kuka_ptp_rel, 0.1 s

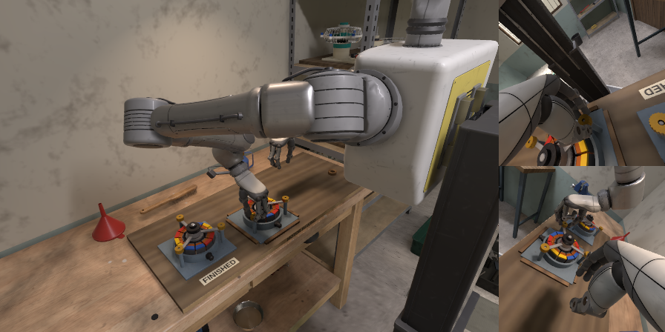R joints 66 61 -90 123 76 -32 -10, 513 -116 170, 0 0 -100, 9 100 0, 40, tips 14 22 134, 25 79 136, 6 79 135, -11 44 71. L joints 73 45 -97 113 111 -65 -100, 418 133 103, 1 -1 -100, 98 19 0, 16, tips 16 -34 134, 26 -66 135, 7 -67 135, -11 -46 60. Torso joints 934. Base. Camera -173 654 709, 67 -58 -47, -67 -74 -4

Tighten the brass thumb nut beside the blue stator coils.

R: PTP_REL {A1 -0.05, A2 -0.06, A3 -0.01, A4 -0.04, A5 -0.10, A6 0.01, A7 0.05}
R: GRIP(39.8)
L: PTP_REL {A1 0.98, A2 -2.46, A3 -1.06, A4 0.14, A5 -2.09, A6 -4.13, A7 -5.95}
L: GRIP(1.3)
